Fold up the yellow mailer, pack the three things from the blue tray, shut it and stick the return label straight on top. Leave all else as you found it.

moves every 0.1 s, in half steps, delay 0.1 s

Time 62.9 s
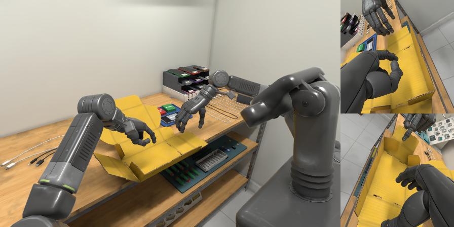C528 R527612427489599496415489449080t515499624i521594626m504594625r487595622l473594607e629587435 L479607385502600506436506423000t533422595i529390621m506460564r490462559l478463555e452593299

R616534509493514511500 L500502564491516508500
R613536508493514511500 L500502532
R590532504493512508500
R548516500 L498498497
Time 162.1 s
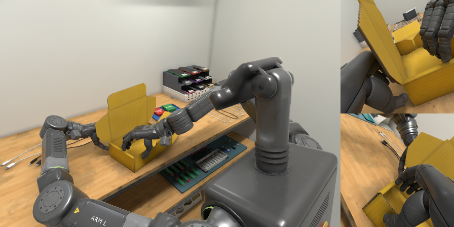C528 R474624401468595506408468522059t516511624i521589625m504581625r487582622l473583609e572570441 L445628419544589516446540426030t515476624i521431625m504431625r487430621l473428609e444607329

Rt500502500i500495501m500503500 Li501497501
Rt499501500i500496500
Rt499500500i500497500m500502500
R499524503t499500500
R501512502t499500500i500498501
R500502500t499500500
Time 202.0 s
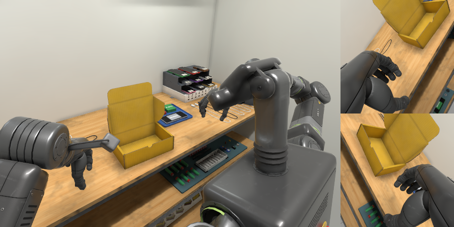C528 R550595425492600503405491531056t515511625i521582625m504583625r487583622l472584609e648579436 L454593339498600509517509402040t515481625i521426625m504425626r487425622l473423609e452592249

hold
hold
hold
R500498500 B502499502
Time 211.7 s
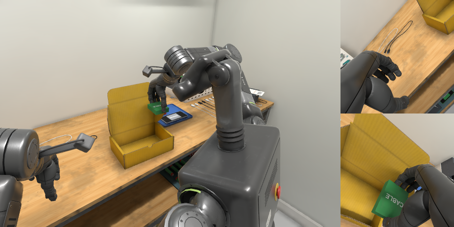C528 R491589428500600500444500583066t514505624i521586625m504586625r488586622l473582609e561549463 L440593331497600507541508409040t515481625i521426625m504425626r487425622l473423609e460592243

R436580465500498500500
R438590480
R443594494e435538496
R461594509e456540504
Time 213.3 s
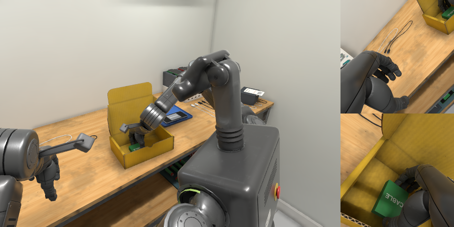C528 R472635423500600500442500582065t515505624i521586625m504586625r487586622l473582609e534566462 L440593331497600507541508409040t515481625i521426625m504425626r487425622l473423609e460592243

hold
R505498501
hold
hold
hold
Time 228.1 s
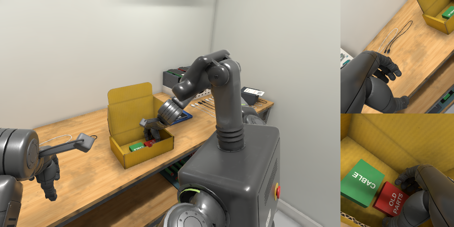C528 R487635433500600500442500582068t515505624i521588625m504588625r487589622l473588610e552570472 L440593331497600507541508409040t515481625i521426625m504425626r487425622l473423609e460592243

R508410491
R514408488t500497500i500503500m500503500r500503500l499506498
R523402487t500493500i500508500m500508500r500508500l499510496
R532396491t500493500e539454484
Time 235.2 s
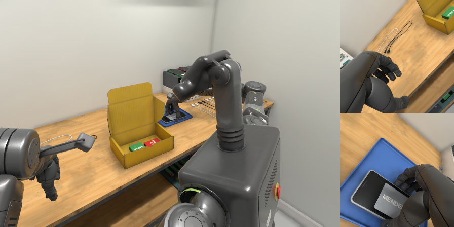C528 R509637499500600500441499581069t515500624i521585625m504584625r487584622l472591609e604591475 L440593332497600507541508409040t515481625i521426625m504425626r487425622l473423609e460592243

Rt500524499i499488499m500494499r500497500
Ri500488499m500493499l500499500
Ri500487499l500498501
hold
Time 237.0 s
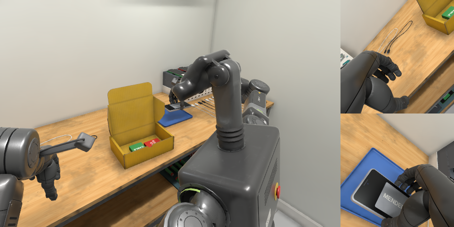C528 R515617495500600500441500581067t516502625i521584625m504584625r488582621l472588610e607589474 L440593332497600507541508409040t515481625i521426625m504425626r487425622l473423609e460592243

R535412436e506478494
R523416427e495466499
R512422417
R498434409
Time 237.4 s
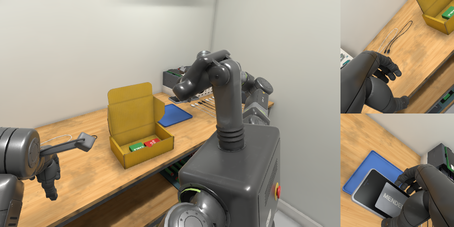C528 R522600483499600500442499581067t516502625i521584625m504584625r488582621l472588610e608586473 L440593332497600507541508409040t515481625i521426625m504425626r487425622l473423609e460592243

R486444404
R472456399
R463468399
R451482399e428428495
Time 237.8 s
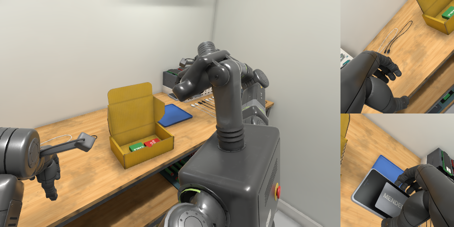C528 R520589466500600500442500581067t515502625i521584625m504584625r488582621l472588610e600576473 L440593332497600507541508409040t515481625i521426625m504425626r487425622l473423609e460592243

R444494403t499522499m501492499r499498501e423430491
R437506407e417434488
R436518412e407442482
R431528417e403450480
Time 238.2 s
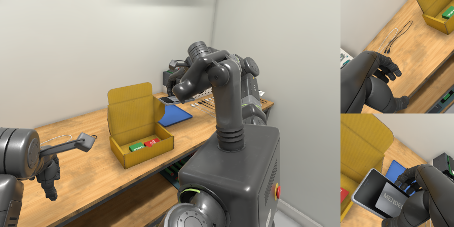C528 R510588447500600500442500581067t515502625i521584625m504584625r487581622l472588610e585563472 L440593332497600507541508409040t515481625i521426625m504425626r487425622l473423609e460592243

R431536424e402462478
R429544433e400472475
R428552440e402482474
R429562449
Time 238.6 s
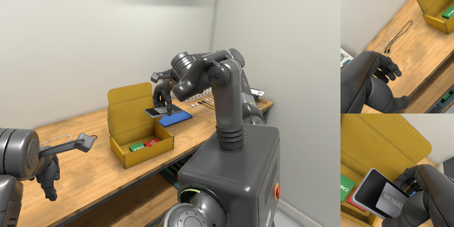C528 R496595432500600500442500581067t514502624i521584625m505584625r487580622l472588610e566554468 L440593331497600507541508409040t515481625i521426625m504425626r487425622l473423609e460592243

R431568457t502522499r500498500
R436576470499502503500
R443580482
R460580498e450532497
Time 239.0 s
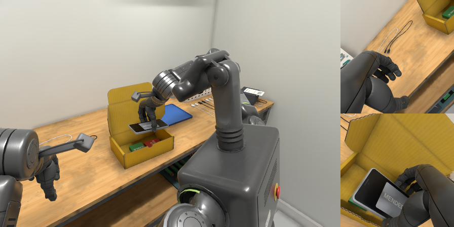C528 R482608423500600500442500582067t515502624i521584625m505584625r487580622l472588610e548555463 L439593331497600507541508409040t515481625i521426625m504425626r487425622l473423609e460592243

R476572511e472534507
R492568514e482532508
R497566511e483530507
R500554504e484526505
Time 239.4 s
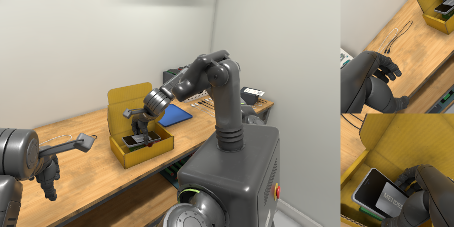C528 R476623424500600500443500582067t516502624i521584625m505584625r487579622l472588610e541561464 L440593331497600507541508409040t515481625i521426625m504425626r487425622l473423609e460592243

R501540502
R503522501
R503512501
hold
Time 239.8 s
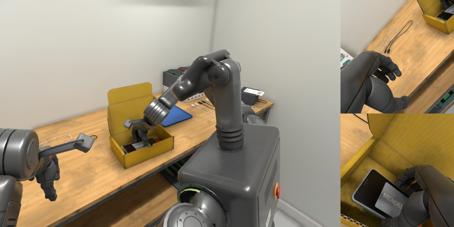C528 R475632425500600500443500582067t516502624i521584625m505584625r487579622l472588610e538566464 L440593331497600507541508409040t515481625i521426625m504425626r487425622l473423609e460592243

hold
R503506501
hold
hold
Rt500511501i500494500m500496500
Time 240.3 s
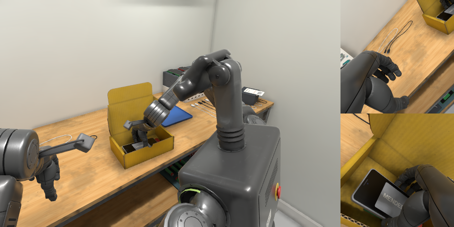C528 R475632425499600501443498582067t516502624i521584625m505584625r487579621l472588610e538566464 L440593331497600507541508409040t515481625i521426625m504425626r487425622l473423609e460592243

Rt500501500i501500500m500500501l500501500
Rt500499500i500501500m500501500r500501500
R504506500t500499500i500502500m500502500r500502500l500502499
Rt500499500i500502500m500502499r500504500l500502499
Rt500498500i500503500m500503500r500505501l500503499
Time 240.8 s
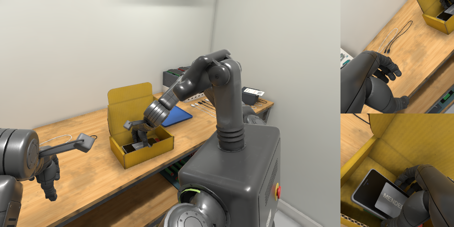C528 R475633425499600501443498582071t516500624i522586625m505586626r487579620l472589609e538566464 L440593331497600507541508409040t515481625i521426625m504425626r487425622l473423609e460592243

Rt500493500i500511500m500511500r500512500l500507498
Rt499494500i499511500m500511500r501518501l500506498
Rt499498500r501520500l500505498
Rt499502500r501510500
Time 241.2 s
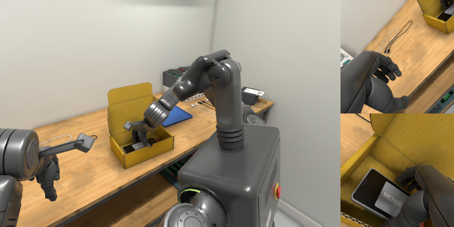C528 R475634424500600500443499582088t515493624i521597625m505596625r487594621l472595607e538566464 L439593331497600507541508409040t515481625i521426625m504425626r487425622l473423609e460592243

Rr500502500l500502499
Rt500501500r500498501
R503490501
R501478502m499500500
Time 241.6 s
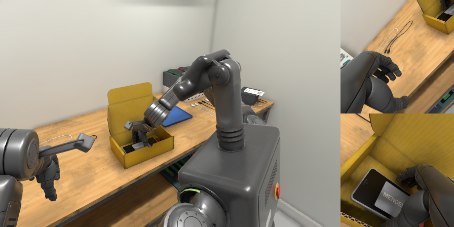C528 R476633424500600500443500582087t515496624i521598625m505598625r488599621l472597606e538566465 L440593331497600507541508409040t515481625i521426625m504425626r487425622l473423609e460592243

R503458501
R503442498
R508432493
R512430489e516464488
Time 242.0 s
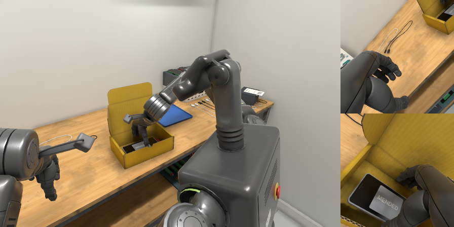C528 R476625424499600500443500582087t515496624i521598625m504598625r488599622l472597606e540564464 L440593331497600507541508409040t515481625i521426625m504425626r487425622l473423609e460592243

R522432494500492500500e533466497
R539434508501476502500
R556438521502462503500
R567446528502458503500
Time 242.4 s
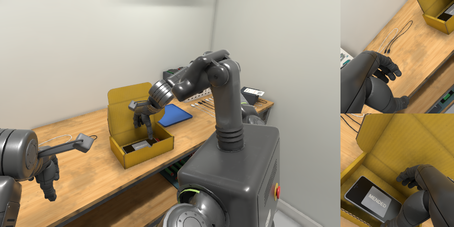C528 R480613424499600500435499576087t515496624i521598625m504598625r488599622l472597606e546558464 L439593331497600508541508409040t515481625i521426625m504425626r487425622l473423609e460592243

R568450530502458503500
R568452530502458503500
R569454532502456503500
R572458532502456503500
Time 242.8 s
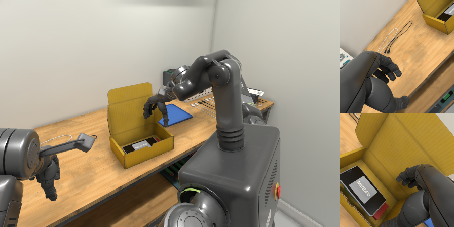C528 R493603430496600501417496555087t515496624i521598625m504598625r488599622l472597606e568562472 L440593331497600507541508409040t515481625i521426625m504425626r487425622l473423609e460592243

R573460534502458503500
R574462531504458502500
R574466531504458502500
R575474533502458503500
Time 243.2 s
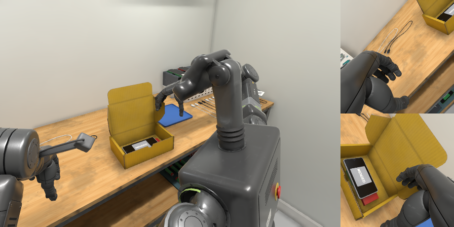C528 R505597435494600501406494533087t515496624i521598625m504598625r488599622l472597606e590572475 L440593332497600507541508409040t515481625i521426625m504425626r487425622l473423609e460592243

R561482530502466503500
R535492517501480502500
R512496505
hold
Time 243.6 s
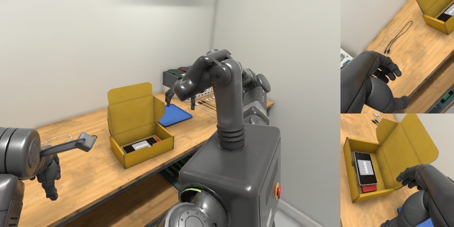C528 R516593440491600501401491511087t515496624i521598625m504598625r488599622l472597606e605583473 L440593332497600507541508409040t515481625i521426625m504425626r487425622l473423609e460592243

hold
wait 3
R501500502
hold
hold
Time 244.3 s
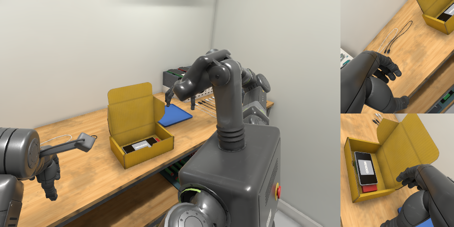C528 R516593440491600501401491511087t515496624i521598625m504598625r488599622l472597606e605583473 L440593332497600507541508409040t515481625i521426625m504425626r487425622l473423609e460592243

hold
B498500495
B492500482
R503498498 B483500464
B475501447
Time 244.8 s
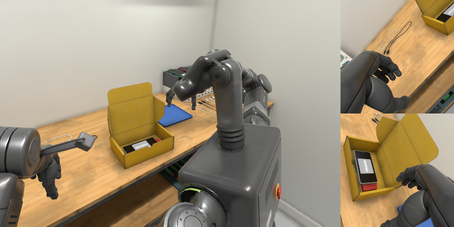C528 R517593441491600501401491512087t515496624i521598625m504598625r488599622l472597606e608583472 L440593332497600507540508409040t515481625i521426625m504425626r487425622l473423609e459592244

B471502438
B471502438
B474501444
B481500458
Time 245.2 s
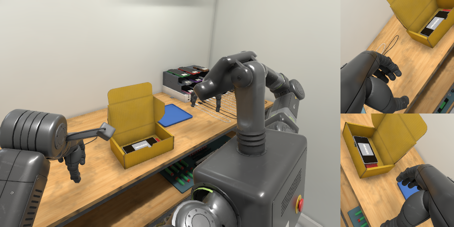C528 R545593439491600503405491529087t515496624i521598625m504598625r488599622l472597606e639583455 L450592346498600508524508403040t515481625i521426625m504425626r487425622l473423609e453592255

B489500475
hold
hold
hold
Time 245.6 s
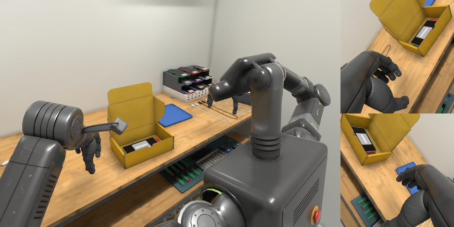C528 R558593436491600503408491537087t515496624i521598625m504598625r488599622l472597606e652583445 L456592352498600508515508402040t515481625i521426625m504425626r487425622l473423609e451592262

hold
hold
hold
hold
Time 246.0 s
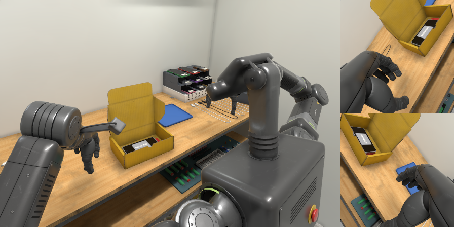C528 R557593437492600503407491537087t515496624i521598625m504598625r488599622l472597606e652583445 L455593352499600508516508402040t515481625i521426625m504425626r487425622l473423609e451592262

hold
R478500515489496509500t500502500i500497500m500497500r500498500l500497501 L488500528506506487500t500502500i500498500m500498500r500498500l500497500
R454500529477492520500t500508500i500492500m500491500r500492500l500492503 L476500555512510472500t500507500i500494500m500494500r500494500l500493500
R438502540469490527500t500512500i500488500m500488500r500489500l500488503 L468502576517514462500i500494500r500494500
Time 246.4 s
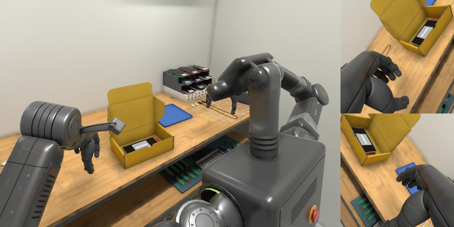C528 R556593437490600502407490536086t515496624i521597625m504597625r488598622l473596607e652583445 L455593353501600509515509402041t515481625i521425625m504425626r487425622l473423609e451592262

R435504544468490528500t500511500i500488500m500488500r500489500l500495501 L465504580517514462500
R436504541468490528500t500510500i500495500m500495500r500490500 L466504577519514461500
R439502538469490527500t500503500i500495500m500495500r500495500l499503498 L469502574517512462500
R439502538470490529500t500503500r500497500l499503498 L469502574518512464500
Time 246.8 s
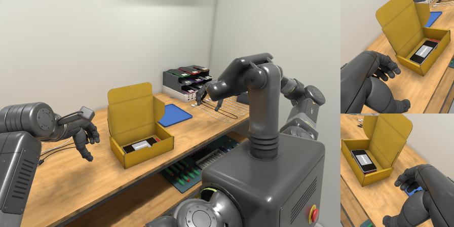C528 R543594444474594479407482533060t515509625i521584625m504584625r488585622l474582611e650586447 L449593369527595518509516402053t515487625i521419625m504419626r487419622l473417609e446592270

R439502538470492529500i500498500m500499500l499501498 L470504575518512464500
R439504538469492527500t500510499i500495499m500497499 L470504575518514464500e476510562
R439504538469492527500t500501500i500499500m500499500l499503498 L470504575519514461500
R437504539469490527500i500501500l499501499e457514525 L470504575517512462500
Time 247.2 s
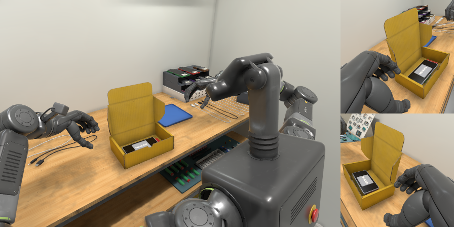C528 R530594451460582459409472532052t515514624i521580625m504581625r488582622l473582610e644589451 L444594383551582525505526404053t515487625i521419625m504419626r487419622l473416609e441594281

R437504539469490530500 L471506577517512462500
R436504537469490530500m500501500 L471504577518514464500
R436506537469492527500e432554530 L472506576518514464500e490546607
R436504537469492527500e421570527 L472504579517514462500e498552621
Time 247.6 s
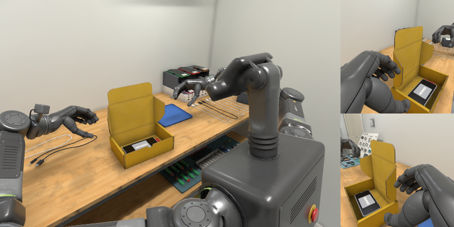C528 R518595458450564441413462532053t515513625i521581625m504581625r488582622l472583609e635593456 L438594398572564528505536407053t515487625i521419625m504419626r487419622l473416609e437598297

R435506535469490527500e414582522 L472506576517512462500e508556629
R437506534469490527500e407588515 L472506576517512462500e521546640
R440506532471490526500e406584506 L474508571517512465500e532528643
R461502520479494519500e433558500 L484504548511508475500e527508607
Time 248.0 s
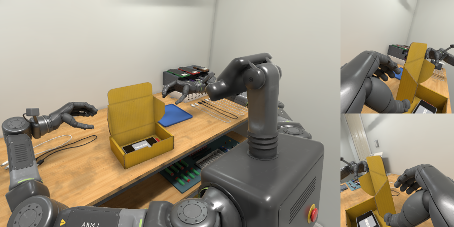C528 R506595464446544429418455535053t515513625i521581625m504581625r488582622l472583609e619607460 L434595412585544527506544410053t515487625i521419625m504419626r487419622l473416609e438608321

R483500507e467528498 L496502521
hold
L503496494
L501498497500500500500
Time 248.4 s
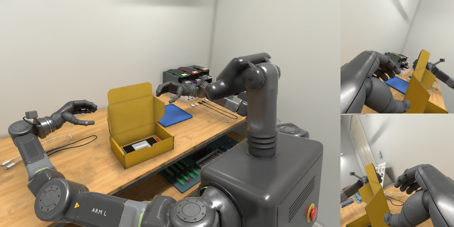C528 R500595468445529422421451538053t515513625i521581625m504581625r488582622l472583609e611614460 L431595420592530525508549413053t515487625i521419625m504419626r487419622l473416609e441609334

hold
L502498499
hold
hold
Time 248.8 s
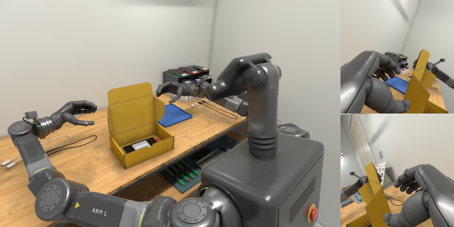C528 R499596468445530422421451538053t515513625i521581625m504581625r488582622l472583609e611614460 L431596420592530525508548413053t515487625i521419625m504419626r487419622l473416609e441609334

R501494497
R501494497
hold
hold
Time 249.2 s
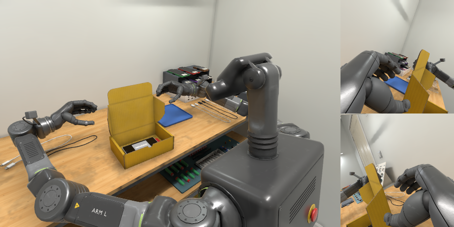C528 R499595467445530422421451538053t515513625i521581625m504581625r488582622l472583609e611614460 L431595420592530525508549413053t515487625i521419625m504419626r487419622l473416609e441609334

hold
R484498484 L522498510
R466498469e471516498 L543498522e507526505
R453498455e461524497 L555498528e509538504
